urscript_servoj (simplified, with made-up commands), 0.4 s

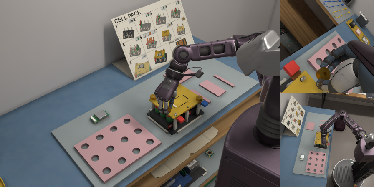R joints 91 63 -96 107 119 -62 -58, 426 -172 986, 1 0 -100, -4 100 0, 17, tips 12 24 104, 20 54 105, 5 53 105, -9 36 47, -18 35 43. Torso joints 679. Base. Camera -23 449 1708, 52 -56 -65, -75 -65 -4
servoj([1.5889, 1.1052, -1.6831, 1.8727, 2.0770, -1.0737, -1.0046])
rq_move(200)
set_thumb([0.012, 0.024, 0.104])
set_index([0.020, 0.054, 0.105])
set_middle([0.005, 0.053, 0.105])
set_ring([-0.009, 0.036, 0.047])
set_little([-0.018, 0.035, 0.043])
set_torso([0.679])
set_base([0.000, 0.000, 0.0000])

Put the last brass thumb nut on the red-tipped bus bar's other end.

servoj([1.5784, 1.1762, -1.6654, 1.9066, 2.1145, -1.1425, -1.1007])
rq_move(246)
set_thumb([0.013, 0.034, 0.101])
set_index([0.019, 0.049, 0.103])
set_middle([0.005, 0.048, 0.103])
set_base([0.000, 0.000, 0.0003])
